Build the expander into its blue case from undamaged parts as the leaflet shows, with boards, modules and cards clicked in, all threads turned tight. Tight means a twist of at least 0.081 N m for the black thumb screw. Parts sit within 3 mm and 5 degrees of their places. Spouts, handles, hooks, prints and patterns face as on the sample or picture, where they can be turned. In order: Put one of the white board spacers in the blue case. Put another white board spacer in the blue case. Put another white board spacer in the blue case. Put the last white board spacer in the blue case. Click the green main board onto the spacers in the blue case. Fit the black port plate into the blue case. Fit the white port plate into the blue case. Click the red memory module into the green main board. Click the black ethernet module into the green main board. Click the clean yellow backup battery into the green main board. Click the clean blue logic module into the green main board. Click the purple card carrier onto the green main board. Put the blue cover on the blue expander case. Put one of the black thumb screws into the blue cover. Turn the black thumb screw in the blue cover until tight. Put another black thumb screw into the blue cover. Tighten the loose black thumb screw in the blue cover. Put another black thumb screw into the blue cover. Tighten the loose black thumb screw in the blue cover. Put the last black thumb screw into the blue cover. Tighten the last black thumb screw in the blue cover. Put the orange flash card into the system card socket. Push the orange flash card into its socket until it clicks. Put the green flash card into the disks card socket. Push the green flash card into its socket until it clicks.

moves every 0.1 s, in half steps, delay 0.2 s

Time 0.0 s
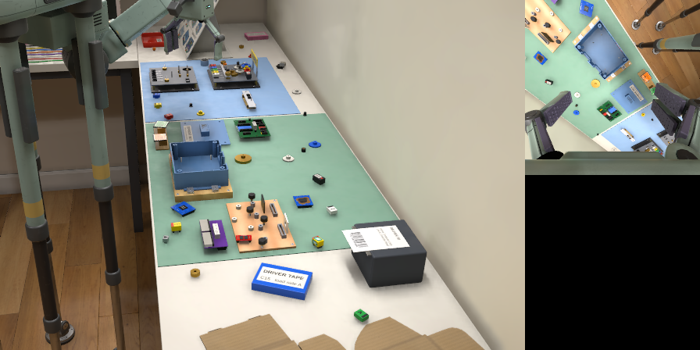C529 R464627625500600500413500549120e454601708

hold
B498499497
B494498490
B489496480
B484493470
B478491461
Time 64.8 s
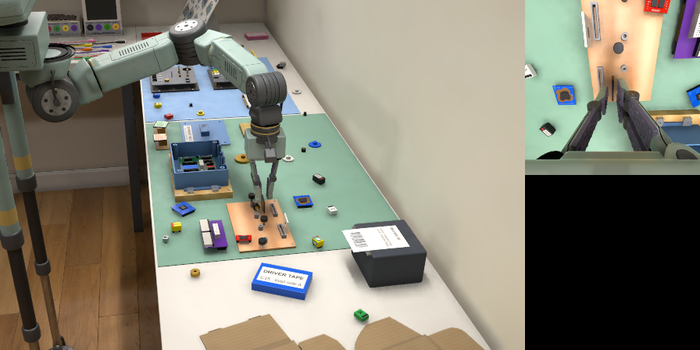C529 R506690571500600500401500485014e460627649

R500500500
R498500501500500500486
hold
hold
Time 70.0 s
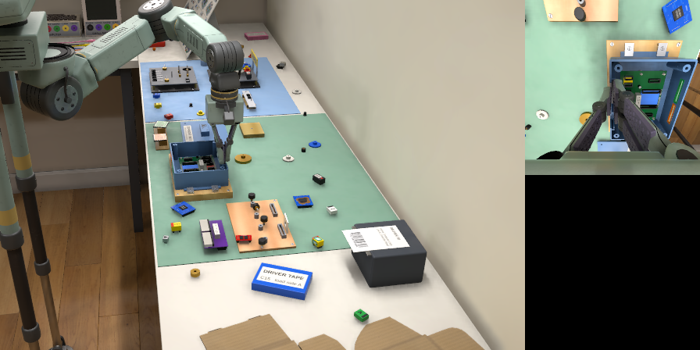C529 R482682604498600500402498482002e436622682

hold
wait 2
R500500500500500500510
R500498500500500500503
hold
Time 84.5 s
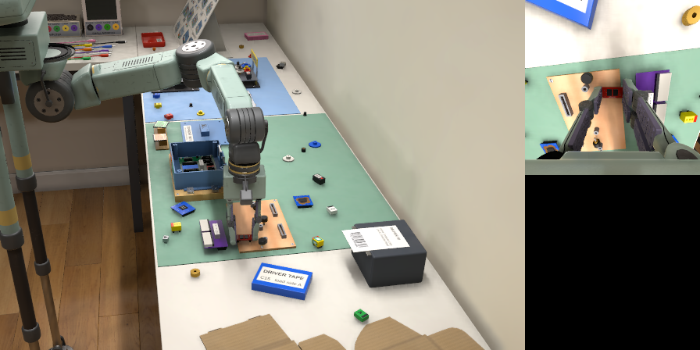C529 R496692538500600499400500493033e466630624

R477460575500450500500
R470472599500434503500
R468476610500426503500
R467480608501426502500e463496604
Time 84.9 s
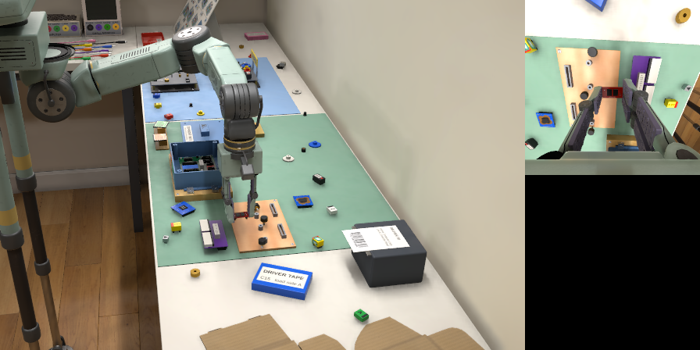C529 R492683550501600499406501465033e461623640

R467480611501424502500e458502603
R467482611501424502500e444488601
R465482612501424502500e438488593
R464486614501424502500e435506595
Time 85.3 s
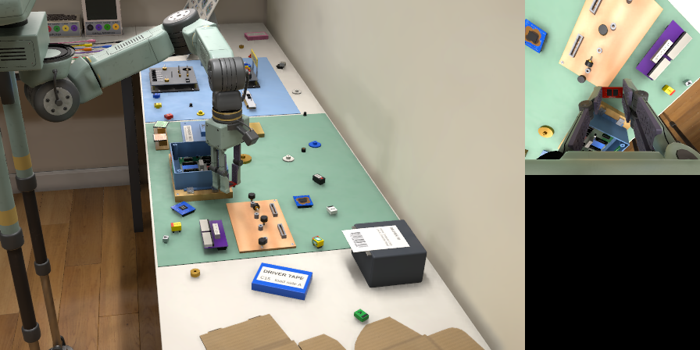C529 R485679574501600499439500420033e451620662

R466492614500424503500e427506592
R470494606500428503500e421494578
R474496585501442502500
R481496560501458502500
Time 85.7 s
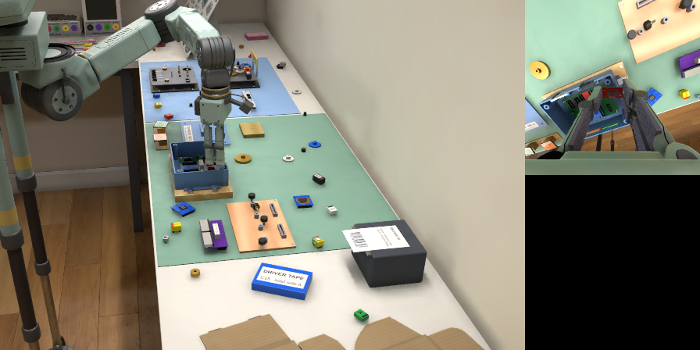C529 R477676599501600499492499400033e435620682

R489498531501478502500
hold
hold
hold
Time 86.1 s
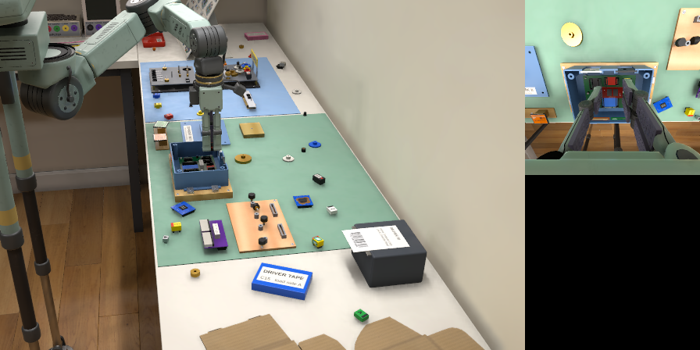C529 R474675610501600500518500402033e427618687

hold
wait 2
R501520502
R501540502498498501500
R500550500
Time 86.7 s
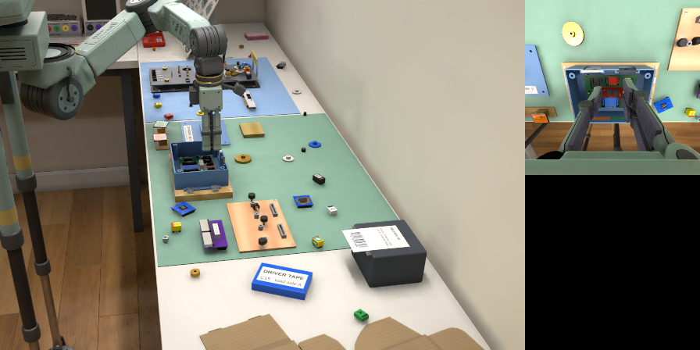C529 R474676610501600500518500402033e428619687

R500548500
R500528500
hold
hold
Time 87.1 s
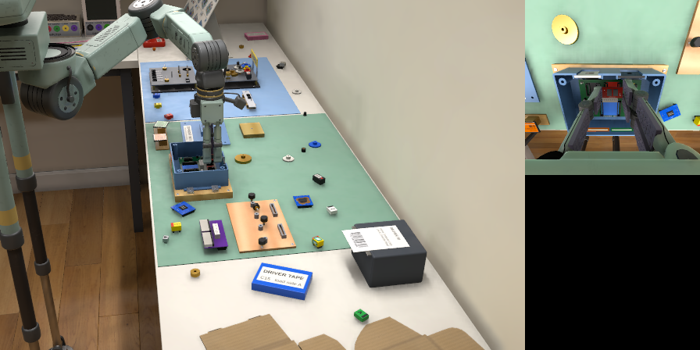C529 R474686610500600500519500402033e429623688

hold
R500508500503500500500
R500514500
hold
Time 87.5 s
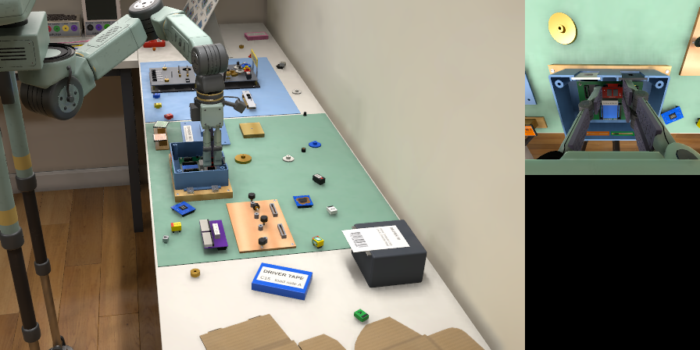C529 R474687610500600500519500402033e429623688

R500504500
hold
hold
R500508500
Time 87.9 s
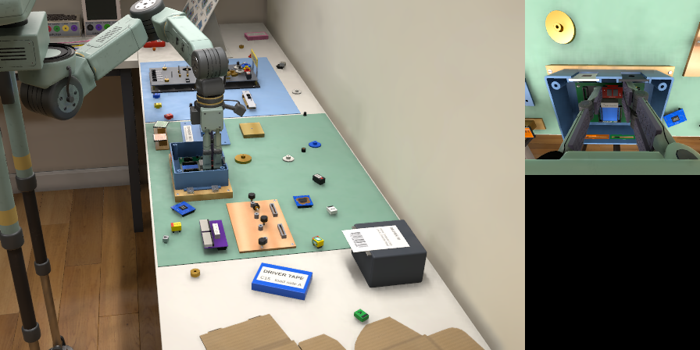C529 R474688610500600501519501402033e429623688

R500516500
R500518500
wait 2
R500522500
R500526500
R500528500
hold
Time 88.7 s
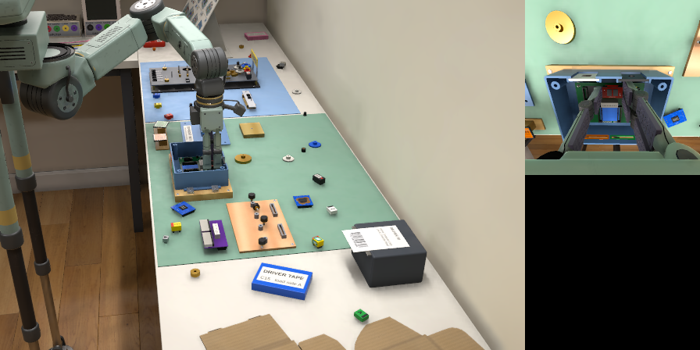C529 R474688610500600501519501402033e430623688

hold
R501532502
R501536502
R501538502
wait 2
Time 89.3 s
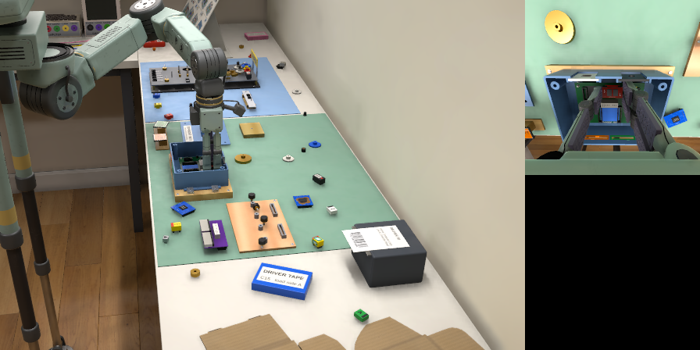C529 R474688610500600500519500402033e430624688

R501518502
R501502502
R500498500
hold
hold
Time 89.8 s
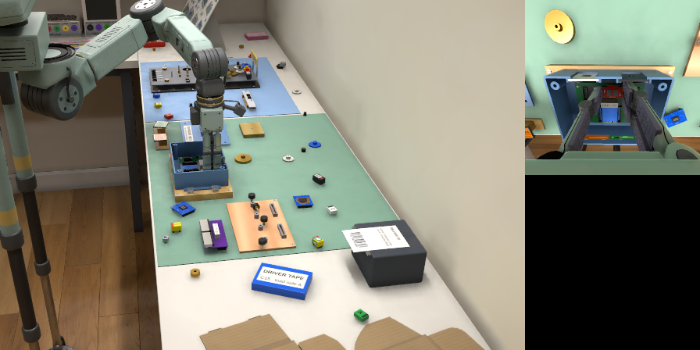C529 R474688610500600501519501402033e429623688

R500500500
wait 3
R500500500500500500510
R500500500500500500505
hold
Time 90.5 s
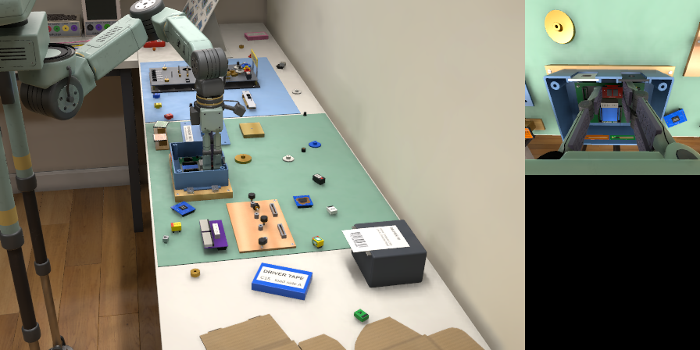C529 R474688610500600500519500402033e429623688

hold
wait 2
R500486500
R501470502
R501452502
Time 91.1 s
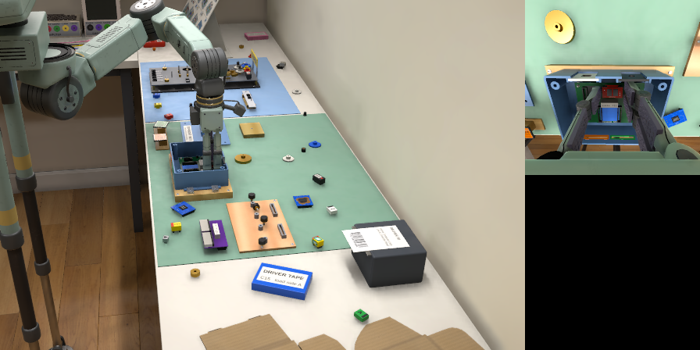C529 R474688610500600500519500402038e429623688

R500440500
R500424500
R500418500
R500430500
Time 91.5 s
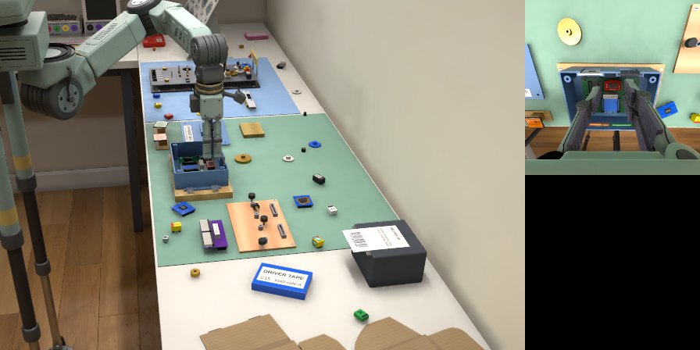C529 R474674610500600500519500402038e427617687

R499450498
R500476500
hold
R500500500
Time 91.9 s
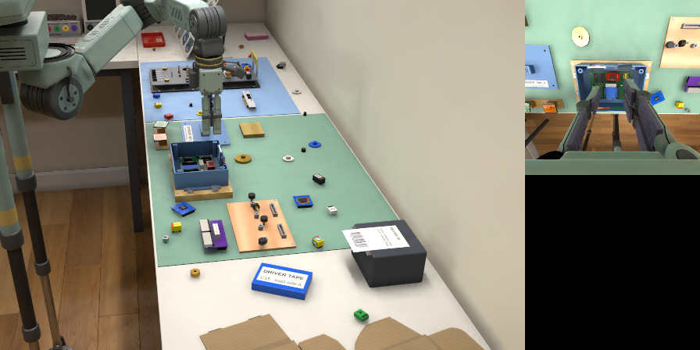C529 R474663610500600500519500402038e426612685

hold
hold
B501502500
B502506500
B503510500
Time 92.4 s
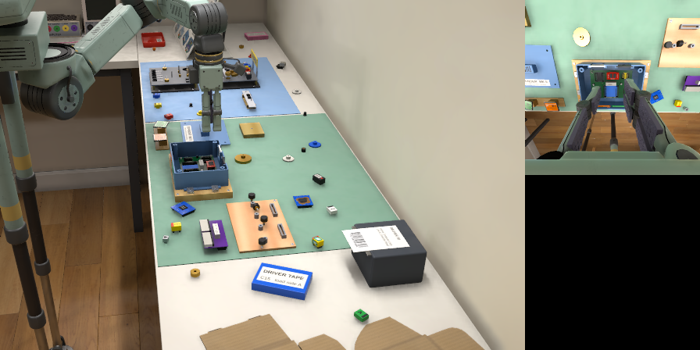C529 R474662610500600500519500402038e426612685

B505514500
B506517500
B508521500
B509525500
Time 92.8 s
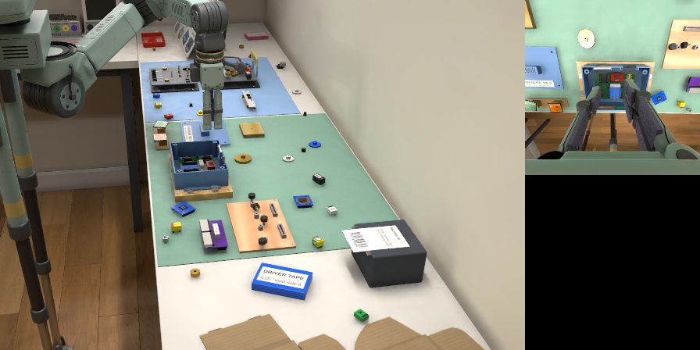C529 R474662615500600501519501402038e427612691

B510529500
B510531500
B511533500
B512535500
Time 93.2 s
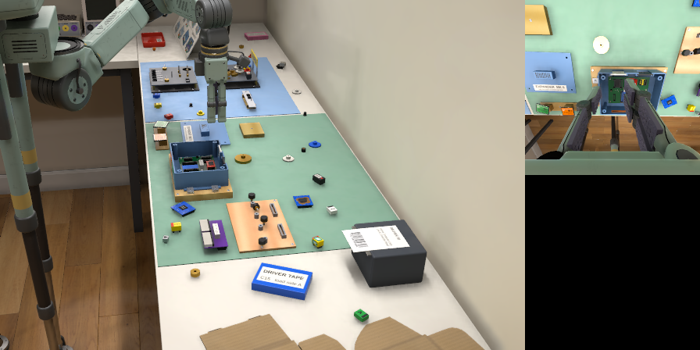C529 R476662627500600501519500402038e429612704

B513538501
B514540501
B515541500
B515542500
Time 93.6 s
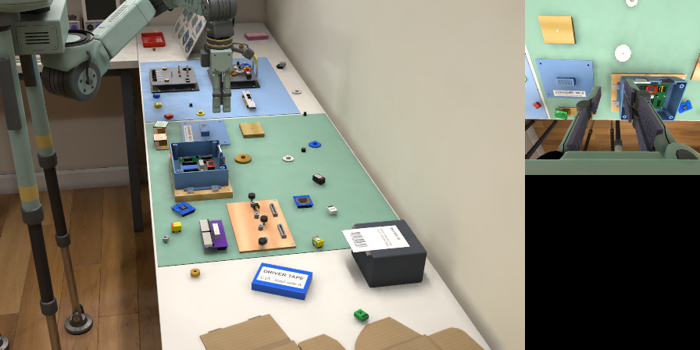C529 R479662644500600501519500402038e431612722

B515543500
B515544500
B515544500
B515544501
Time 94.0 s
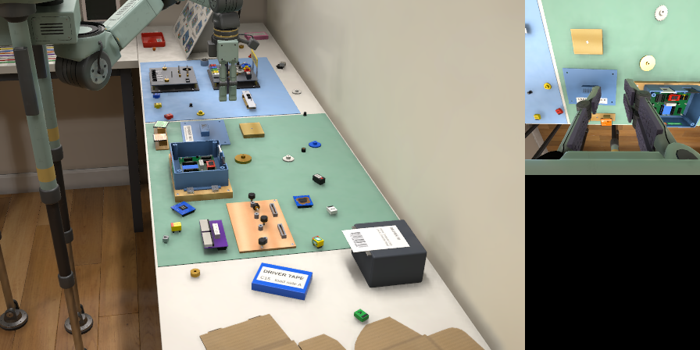C529 R482662666500600500519500402038e434612741

B515543501
B515542500
B514540500
B513539500
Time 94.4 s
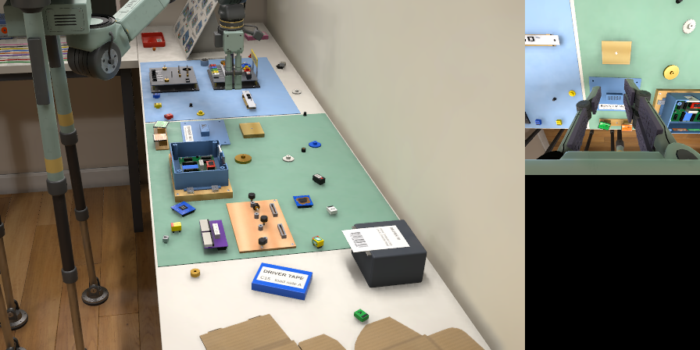C529 R485662684500600500519500402038e437612761

B512536500
B512533500
B511531500
B509528500
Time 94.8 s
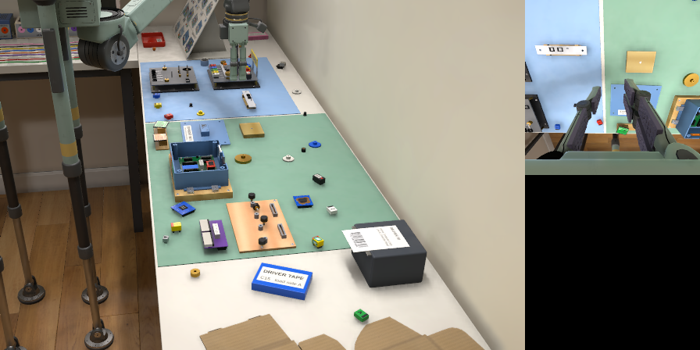C529 R487662701500600500519500402038e439612778

B508525500
B508521500
B507518500
B505514500
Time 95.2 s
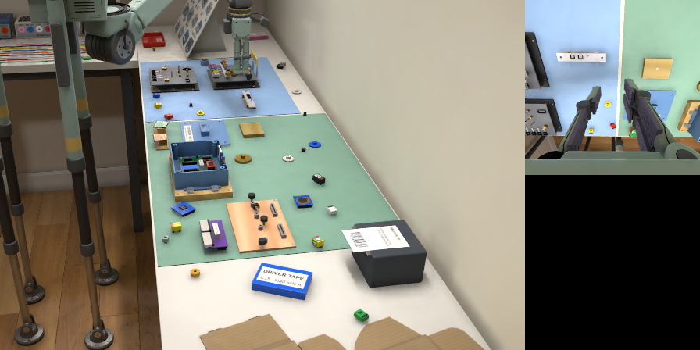C529 R489662714500600500519500402038e441612790

B503510501
B502506501
hold
hold
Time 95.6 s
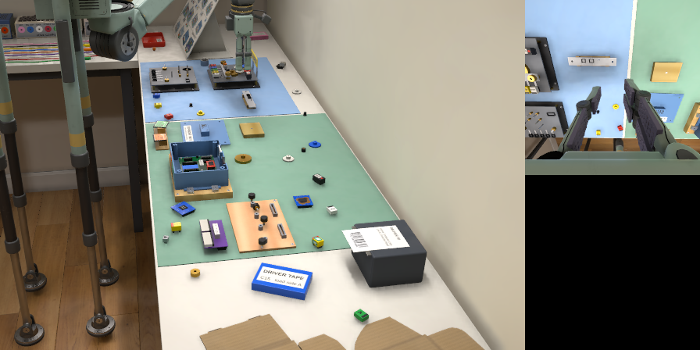C529 R490662720500600500520500402038e442612795

hold
hold
R501500504500496500490
R508502527500480500500e496526518
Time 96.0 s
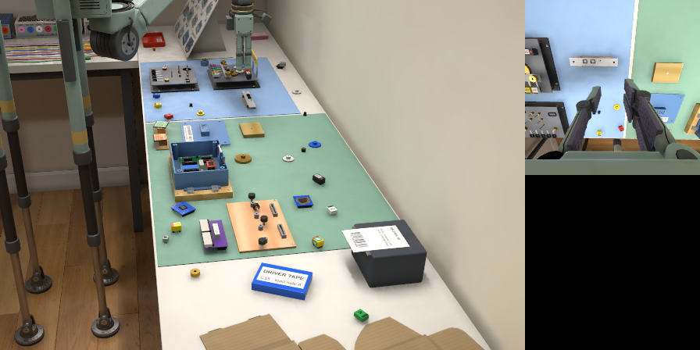C529 R490662720500600500519500402038e442612795

R515504554499460498500e483534530
R525510586497434500500e455518537
R531510610497416500500e435500537
R533510616497412500500e436494531
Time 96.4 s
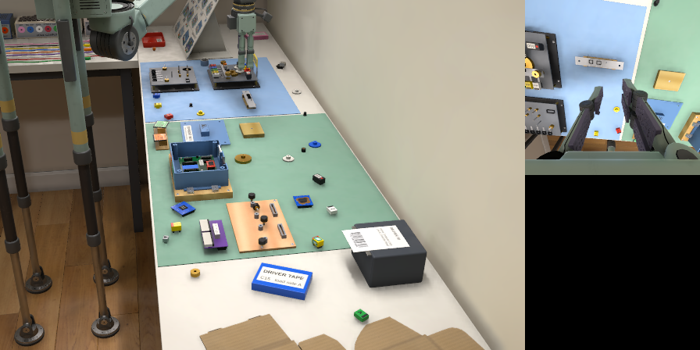C529 R493663728500600500541499409028e437616801

R535510619499408498500e441492525
R533510620499408498500e451504522
R534510617499410498500e467524523
R535510619499410498500e475518517
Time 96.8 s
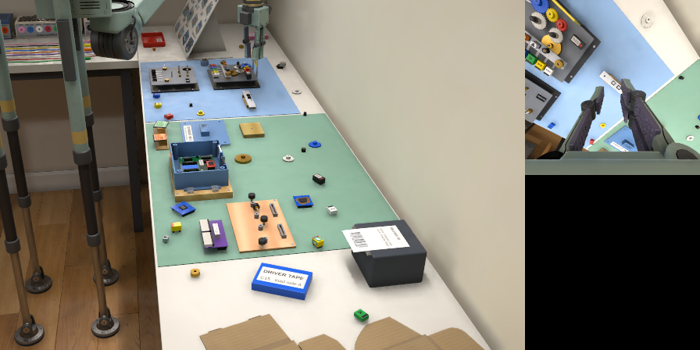C529 R500665754501600498589498455028e424616806

R534512617499410498500e479504509
R533510616499410498500e485498504
R534512615499410498500
R534524615499412498500
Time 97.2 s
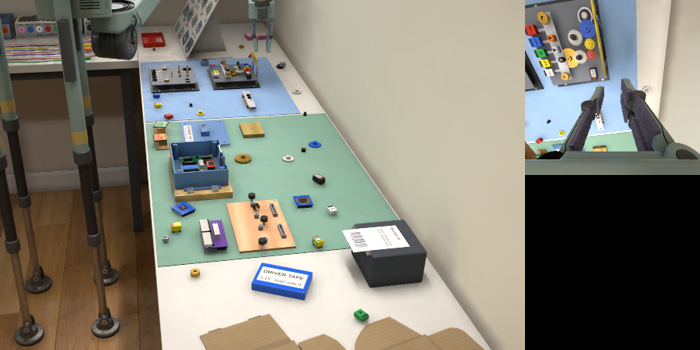C529 R508668783504600498595497530028e420619809

R532538609499416498500
R531554604496420498500
R531562597496424498500
R525556579499440498500
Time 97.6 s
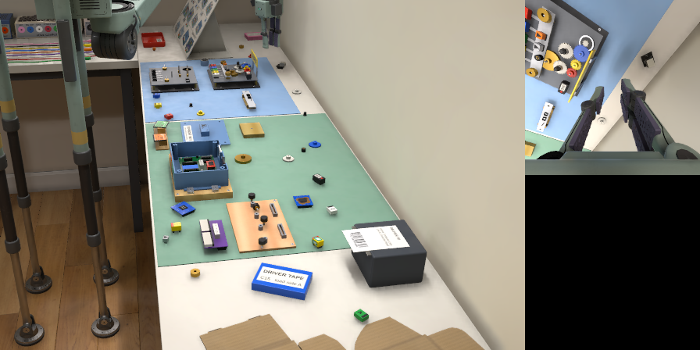C529 R515676807505600497558499582028e422622810

R518540554500458497500
R512522529500476497500
hold
hold
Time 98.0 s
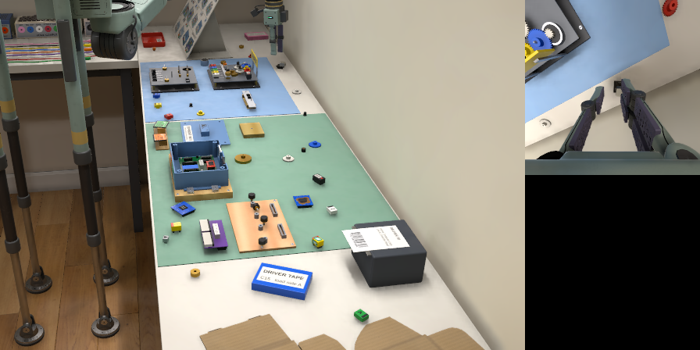C529 R518685820507600498527500596028e425626810

R500500497
R500500500500500500500
R500500500
hold
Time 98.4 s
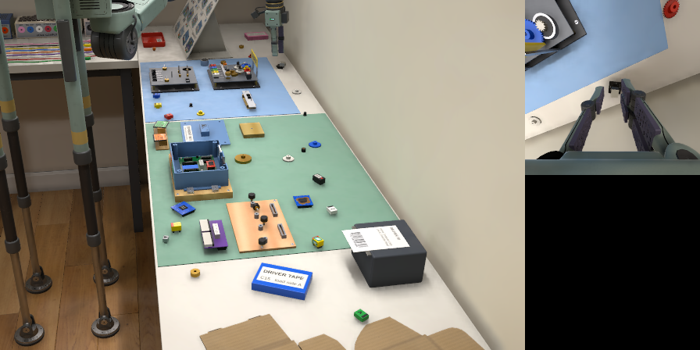C529 R519685820507600498526500597028e425626810

hold
hold
R519514498501512504500
R533528500502522506500
R527538499501516504500
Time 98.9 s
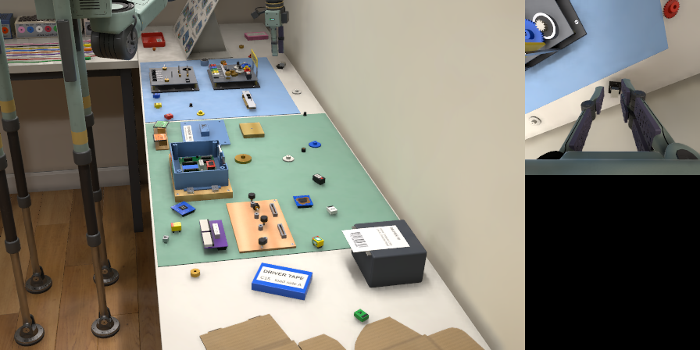C529 R519685820507600498527500596028e427627809

R508536501
R500530500
R500524500
R500514500
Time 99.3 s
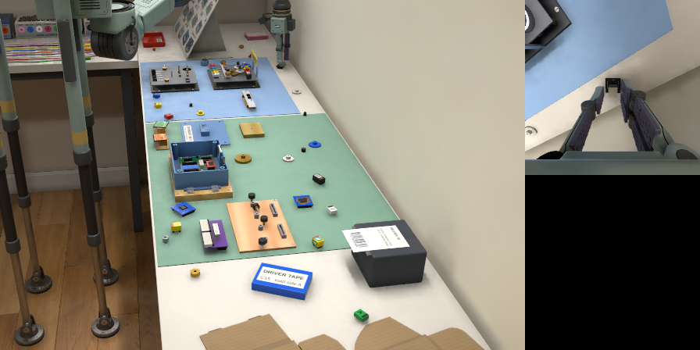C529 R523693820504600498536500593028e432631808

R500504500
hold
R500500500500500500479
hold
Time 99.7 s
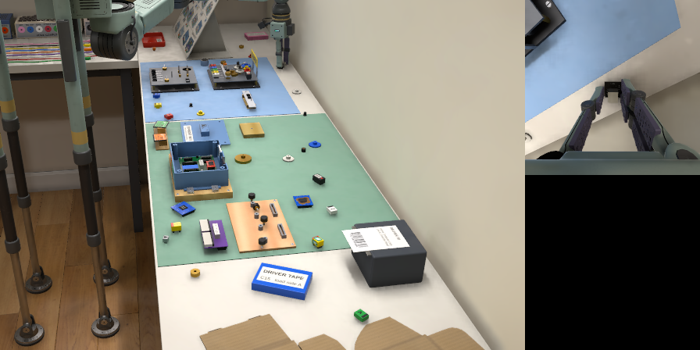C529 R524695820504600498536500593028e432632809

hold
hold
hold
hold
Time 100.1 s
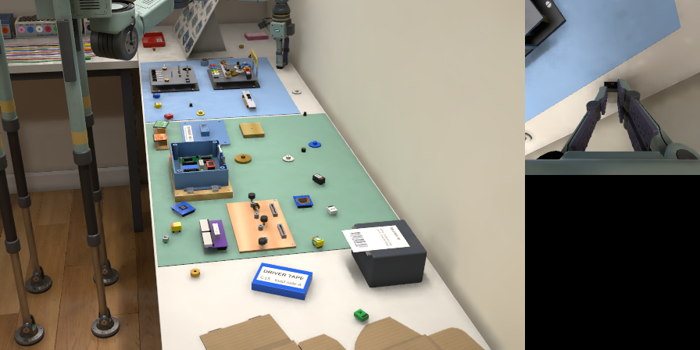C529 R523695820504600498536500593015e432632809

hold
hold
hold
hold
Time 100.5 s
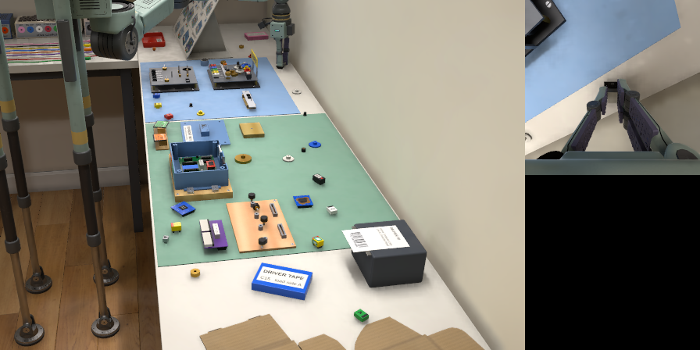C529 R524695820504600498536500593015e432632809

R500480500
R499458496500502500500
R494442479500516500500
R489438456500534500500
R480444425500560500500
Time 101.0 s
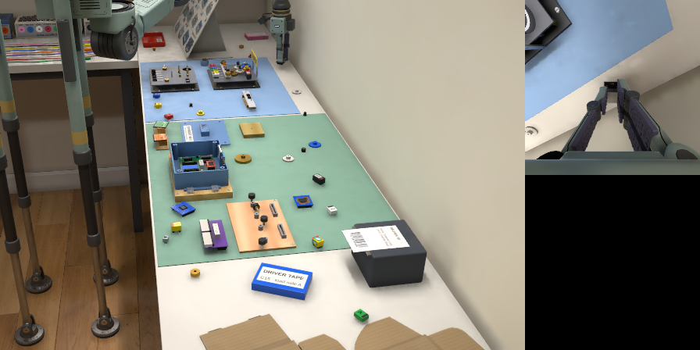C529 R523688818504600498541500591015e431628808

R474450399500584503500e478480501
R470452387500594503500e486486501
R470454385498596501500
R469456386498598501500
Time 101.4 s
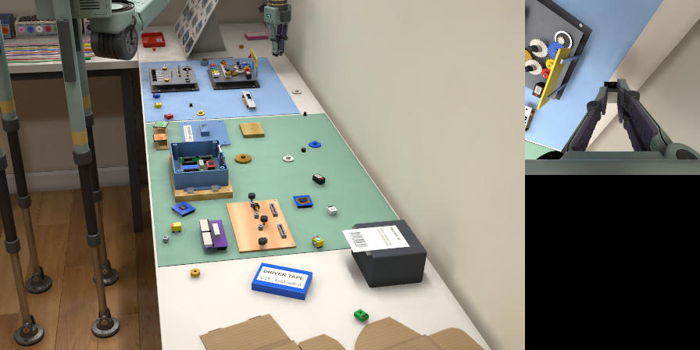C529 R517675795502600497588499548015e427623808

R470460387498598501500
R472472391498588501500
R473486392500580503500
R472498391498584501500
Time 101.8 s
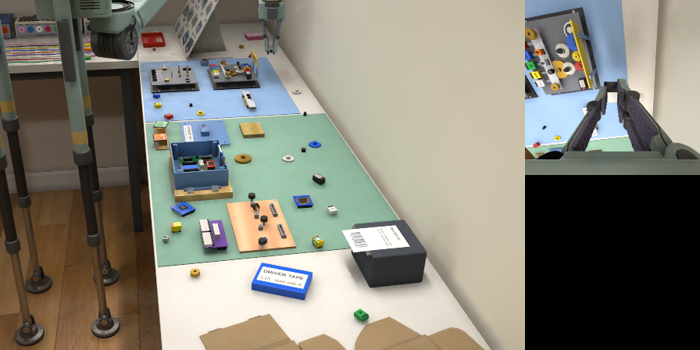C529 R511668774500600497599500488015e427620807

R470504387498592501500
R470504387498594501500e546522485
R470506385498596501500
R472508383498596501500
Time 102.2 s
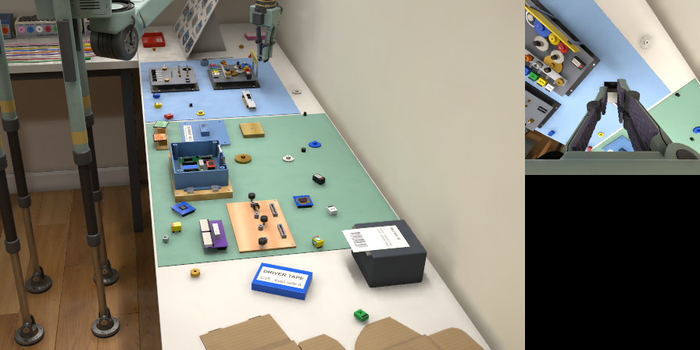C529 R504668747497600498563500422015e435623804

R472506383498594501500
R471506382498596501500
R469506383500596500500
R469506386500594500500e560486440
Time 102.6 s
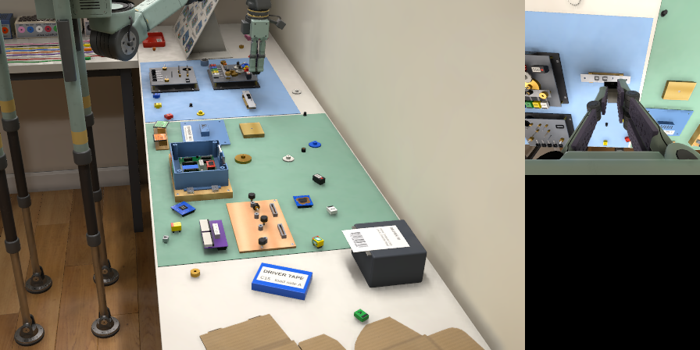C529 R498669721496600501496501400015e449626796

R469506383498596501500e561484428
R470504385498596501500
R473506385498594501500
R471506382498594501500
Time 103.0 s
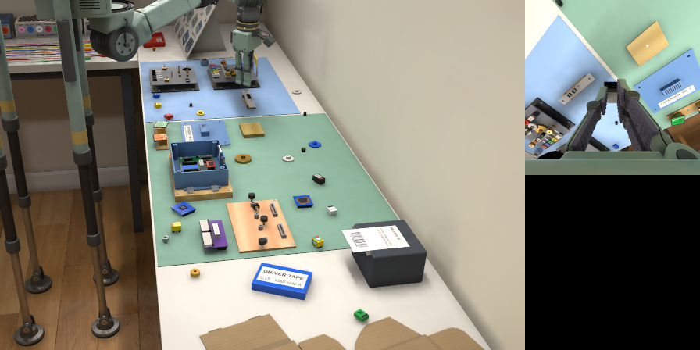C529 R491670696497600503430500429015e463624781

R469506383499596498500
R470504385499596498500e543496402
R469504383498596501500e534486396
R471506382498596501500e531496391
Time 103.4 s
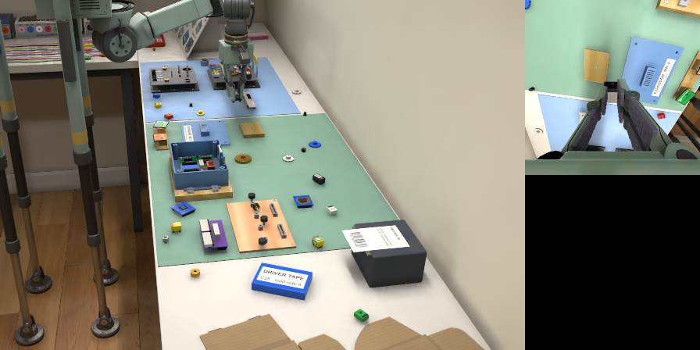C529 R485671673500600505401500484015e476625759

R472506383497594500500
R470506385497594500500
R471506386499594498500
R471506386499596498500
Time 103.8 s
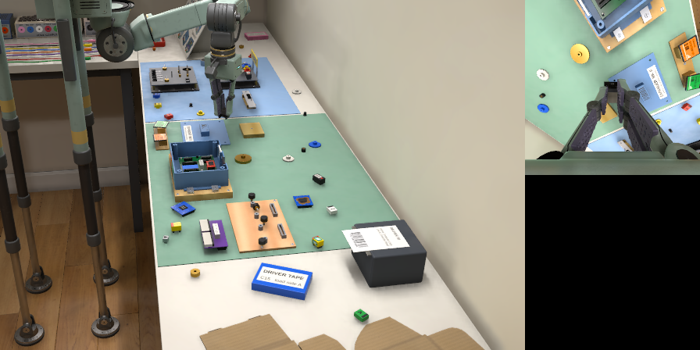C529 R478673647502600504416500554015e481626734

R473506388497592500500
R477504404497578500500
R484502429499558498500
R491502462500532500500
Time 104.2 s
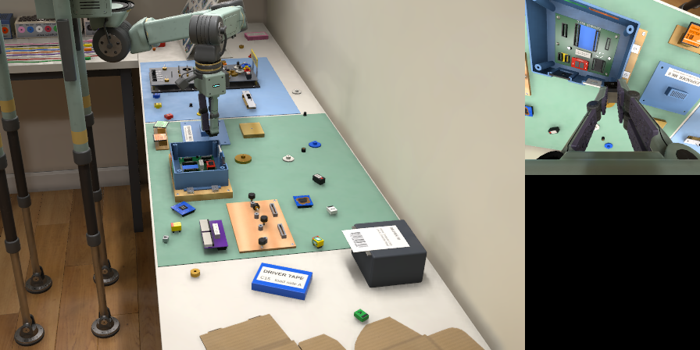C529 R472674622504600501472500596015e481629711

hold
hold
hold
hold
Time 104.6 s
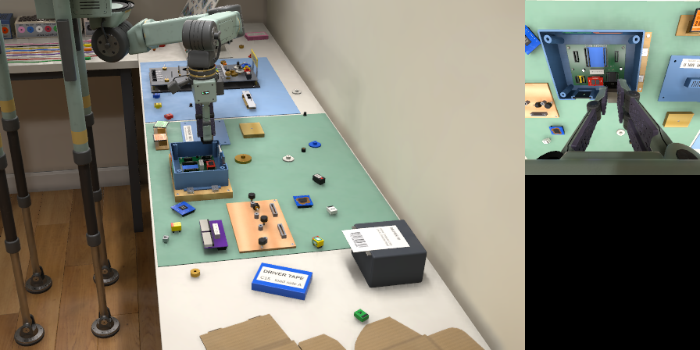C529 R471674619504600501481500598015e480630706

R500500500500500500500
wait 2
R499518498
R498538497499500498500
R498550497
R499546498
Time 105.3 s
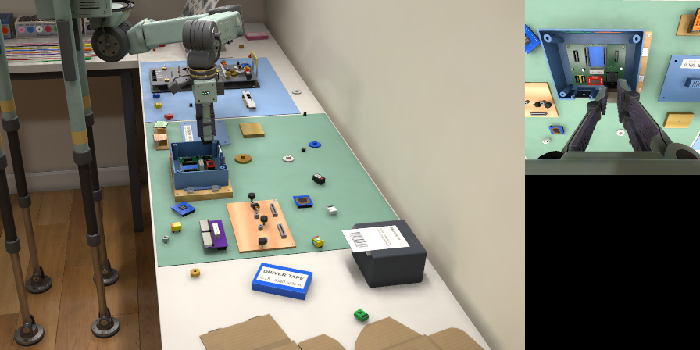C529 R471677619504600501481500598015e480632706

R498528501
hold
R500500500
hold
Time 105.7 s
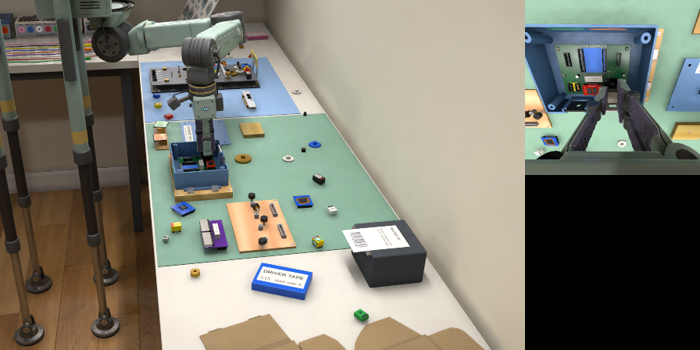C529 R470685618505600500481501598015e481635707

hold
hold
R500506500
R500514500501500502500
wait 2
